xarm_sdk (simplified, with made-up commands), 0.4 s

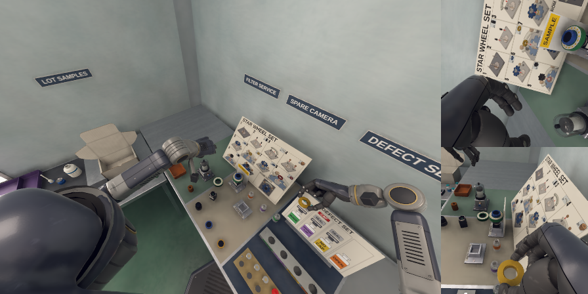R 423 -198 1122, -32 41 -85, 79 61 0, 22, tips 15 20 124, 15 69 126, 6 45 62, -10 43 56, -22 42 51. L 515 239 1127, 42 38 -83, -67 74 0, 35, tips 15 -22 125, 24 -72 125, 7 -72 125, -10 -40 66, -21 -39 60. Base. Camera 115 29 1651, 65 21 -73, 31 -95 0
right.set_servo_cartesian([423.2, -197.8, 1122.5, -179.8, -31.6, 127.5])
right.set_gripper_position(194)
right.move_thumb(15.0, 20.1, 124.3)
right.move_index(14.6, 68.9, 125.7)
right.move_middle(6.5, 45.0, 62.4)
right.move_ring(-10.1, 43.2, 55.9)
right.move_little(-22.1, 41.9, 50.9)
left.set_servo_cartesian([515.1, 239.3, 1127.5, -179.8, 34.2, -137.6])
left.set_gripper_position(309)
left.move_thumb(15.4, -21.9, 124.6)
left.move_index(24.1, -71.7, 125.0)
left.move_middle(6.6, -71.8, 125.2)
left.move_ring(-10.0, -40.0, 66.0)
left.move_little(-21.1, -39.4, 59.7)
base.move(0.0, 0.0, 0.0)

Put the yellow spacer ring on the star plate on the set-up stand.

right.set_servo_cartesian([421.0, -199.8, 1123.0, -180.0, -31.6, 127.5])
right.set_gripper_position(61)
right.move_thumb(15.9, 30.8, 122.4)
right.move_index(16.5, 57.5, 122.7)
right.move_middle(6.5, 45.1, 62.3)
right.move_ring(-10.2, 42.8, 55.8)
right.move_little(-21.5, 41.1, 50.7)
left.set_servo_cartesian([512.7, 237.2, 1129.0, -179.8, 34.3, -137.6])
left.move_thumb(15.3, -22.0, 124.6)
left.move_middle(6.6, -71.9, 125.2)
left.move_ring(-10.1, -39.5, 65.2)
left.move_little(-20.8, -39.4, 59.9)
base.move(-57.8, -46.3, -2.2)
